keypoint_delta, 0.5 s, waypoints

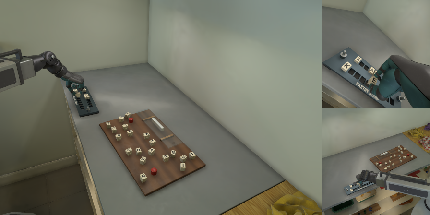R -406 601 1038, 1 100 -1, 89 -1 47, 2, tips 16 31 121, 16 63 122, 7 32 70, -8 29 64, -17 31 57. Base. Camera 654, 3 54 84, 100 -6 0

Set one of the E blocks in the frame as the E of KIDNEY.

R498513499507500503499499499t501514495i502486497m500500501r500499500l501500501
